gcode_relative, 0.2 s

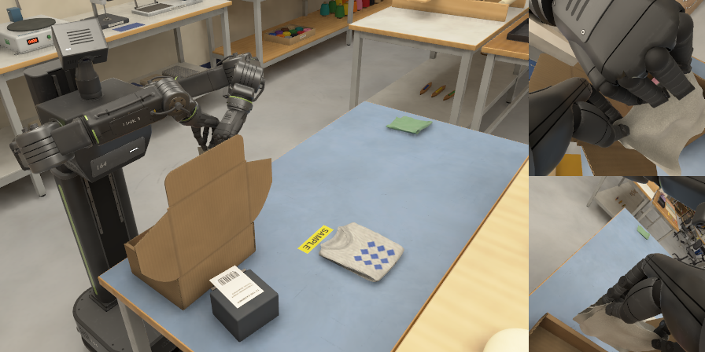R 452 73 287, -1 0 -100, 1 100 0, 0, tips 10 31 105, 21 37 104, 3 42 107, -11 39 102, -23 40 92. L 541 70 287, 13 0 -99, 0 100 0, 0, tips 13 -32 104, 14 -44 106, 2 -40 106, -11 -38 102, -23 -40 92. Base. Camera 1282 -632 882, -56 63 -55, 76 65 -4

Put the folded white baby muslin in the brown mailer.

T1 G91 G1 X0.0 Y-0.6 Z0.0 A0.1 B0.0 C0.0 S0.0
T2 G91 G1 X0.0 Y-0.6 Z0.0
M100 (base) 0.0 -34.7 0.0
